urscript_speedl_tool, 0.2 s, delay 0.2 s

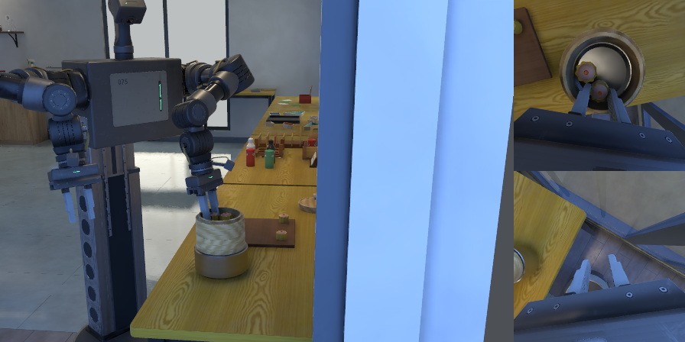R -423 414 1168, 17 95 -24, -81 0 -59, 34. L -131 482 1372, 17 98 -9, -51 1 -86, 31. Camera 1382, 0 25 97, 100 0 0

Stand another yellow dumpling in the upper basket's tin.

speedl(in_tool([0.000, 0.000, 0.000, 0.00, 0.00, 0.00]), a=5) # right
rq_move(177) # right
speedl(in_tool([0.001, 0.001, 0.004, 0.00, 0.00, 0.00]), a=5) # left
rq_move(171) # left
